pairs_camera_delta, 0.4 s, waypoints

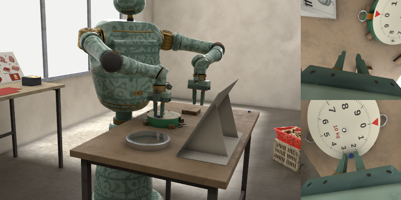R 41 75 1569, -2 98 20, 91 11 -40, 22. L 254 13 1672, -2 98 21, -84 -13 53, 32. Base. Camera 458, 2 -98 -21

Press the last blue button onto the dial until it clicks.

R: position x=-1 y=-2 z=+0 rotation rx=-0.1 ry=+0.0 rz=+0.0 grip=+5 | L: position x=+1 y=+0 z=+1 rotation rx=+0.0 ry=-0.5 rz=-0.1 grip=-7 | base forward=+0 left=+0 turn_left=+0.0
